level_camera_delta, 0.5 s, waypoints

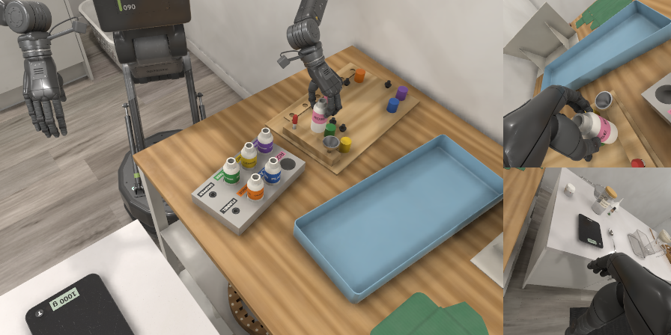R -446 765 801, 0 100 0, 22 0 -98, 96, tips 15 -12 123, 21 106 124, 4 106 125, -13 107 122, -28 104 102. L 208 930 999, 0 100 1, -72 -1 70, 38, tips 15 -20 124, 24 -72 125, 7 -73 125, -10 -41 57, -22 -41 51. Base. Camera 1081, 0 77 64, 100 0 0

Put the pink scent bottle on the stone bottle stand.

R500500500 L421502402500520500485t501482496i499509498m500509497r500498499l500500499 B500500500
